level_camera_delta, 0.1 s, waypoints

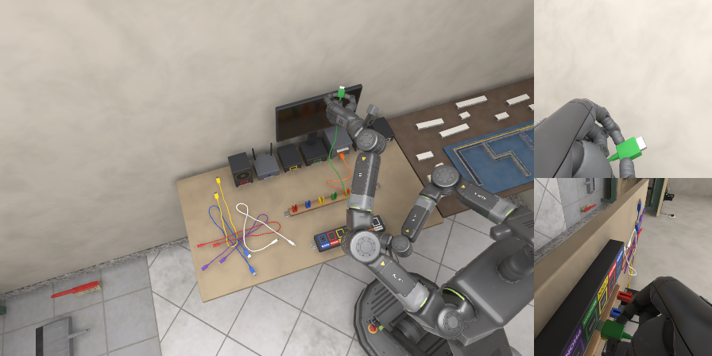R 300 1392 518, -29 52 80, -95 -2 -32, 7, tips 17 32 124, 17 62 125, 7 45 63, -10 43 56, -22 42 50. L 211 900 805, 18 18 97, 98 0 -18, 8, tips 18 -30 107, 18 -61 109, 7 -45 63, -10 -43 56, -22 -42 51. Base. Camera 1461, -3 88 48, 100 4 0

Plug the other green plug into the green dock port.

R500506500505500500493t503521493i502479492m500499501r500499500l501500500 L499500500500499498492t500488494i503514492m500500500r500501501l501501501 B500500500
